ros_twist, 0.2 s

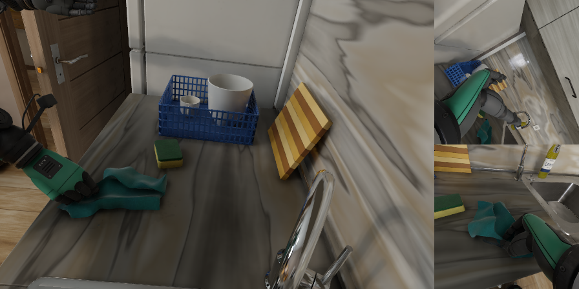R 376 -268 14, 46 11 -88, 25 -97 1, 0, tips 17 39 123, 16 54 124, 6 45 63, -10 43 56, -22 42 51. L 510 67 368, -6 -98 17, -99 8 8, 96, tips 15 12 123, 21 -106 124, 4 -106 125, -13 -107 122, -28 -104 102. Camera 232 -758 462, 62 56 -55, 72 -69 11

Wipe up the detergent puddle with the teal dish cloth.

right_twist: {linear: {x: 0.001, y: 0.001, z: -0.008}, angular: {x: 0.00, y: 0.00, z: 0.00}}
right_gripper: {position: 0.000}
right_thumb: {thumb_x: 0.000, thumb_y: 0.000, thumb_z: 0.000}
right_index: {index_x: 0.000, index_y: 0.000, index_z: 0.000}
right_middle: {middle_x: 0.000, middle_y: 0.000, middle_z: 0.000}
right_ring: {ring_x: 0.000, ring_y: 0.000, ring_z: 0.000}
right_little: {little_x: 0.000, little_y: 0.000, little_z: 0.000}
left_twist: {linear: {x: 0.000, y: 0.000, z: 0.000}, angular: {x: 0.00, y: 0.00, z: 0.00}}
left_gripper: {position: 0.096}
left_thumb: {thumb_x: 0.000, thumb_y: 0.000, thumb_z: 0.000}
left_index: {index_x: 0.000, index_y: 0.000, index_z: 0.000}
left_middle: {middle_x: 0.000, middle_y: 0.000, middle_z: 0.000}
left_ring: {ring_x: 0.000, ring_y: 0.000, ring_z: 0.000}
left_little: {little_x: 0.000, little_y: 0.000, little_z: 0.000}
